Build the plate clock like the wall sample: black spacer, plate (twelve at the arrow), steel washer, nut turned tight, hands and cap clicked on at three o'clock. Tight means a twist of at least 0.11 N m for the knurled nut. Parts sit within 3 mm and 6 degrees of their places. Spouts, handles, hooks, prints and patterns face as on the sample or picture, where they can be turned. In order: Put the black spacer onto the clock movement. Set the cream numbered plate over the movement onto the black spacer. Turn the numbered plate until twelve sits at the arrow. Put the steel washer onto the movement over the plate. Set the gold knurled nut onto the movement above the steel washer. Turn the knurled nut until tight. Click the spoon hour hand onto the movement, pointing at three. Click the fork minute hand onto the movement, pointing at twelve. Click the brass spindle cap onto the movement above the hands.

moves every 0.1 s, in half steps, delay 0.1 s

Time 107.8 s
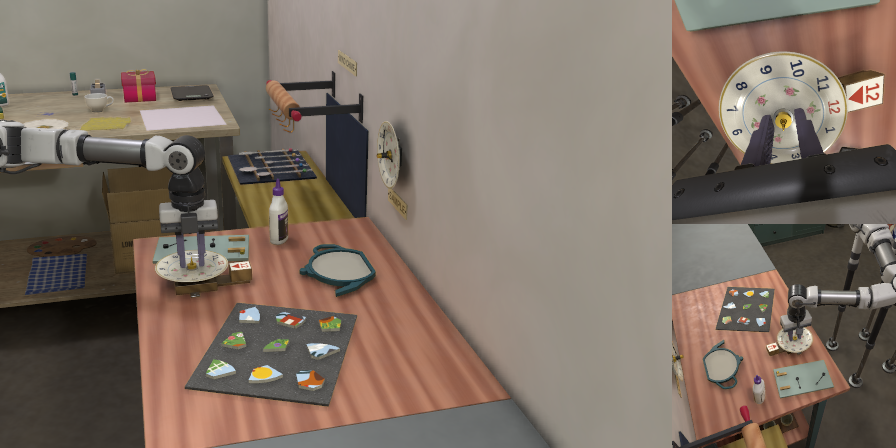C522 R430670609500600500592500539026e339610616

R500500500500418502500e501528492
R500500500500452500500
R500500500500482500500
hold
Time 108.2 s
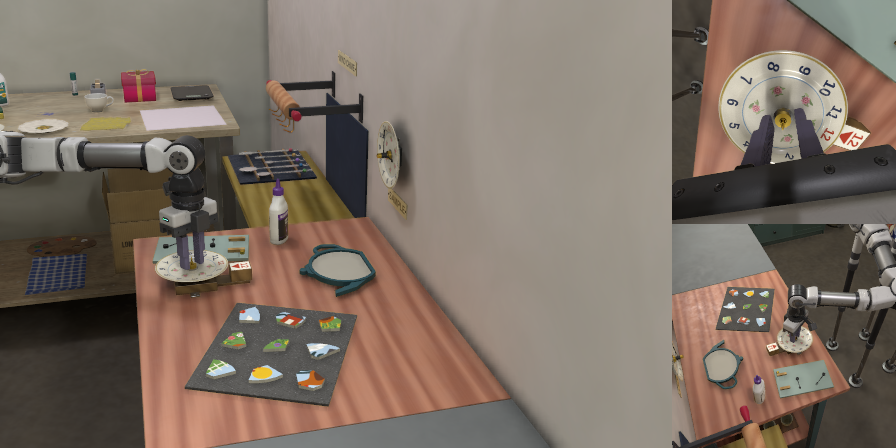C522 R430670609500600500563500577026e339614615

R500500500500500500488
hold
hold
hold
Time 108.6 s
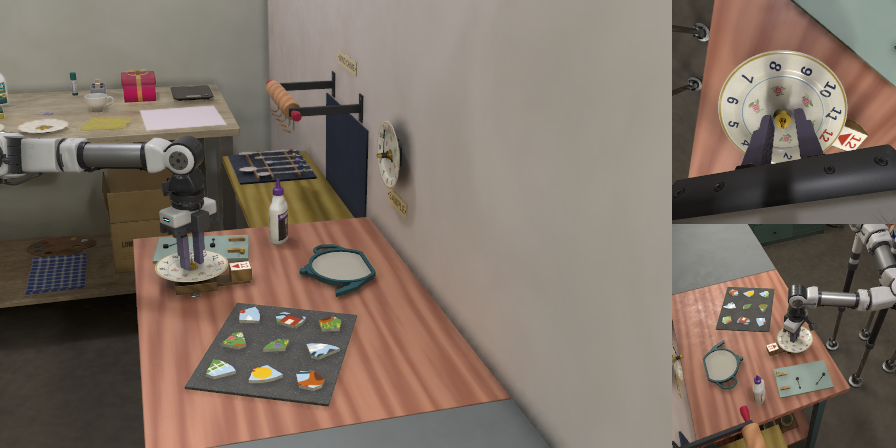C522 R430670608500600500563500578017e339614615

R502500502500506500500
R502502502500528500500
R502502502500556498500
R502502502500584498500
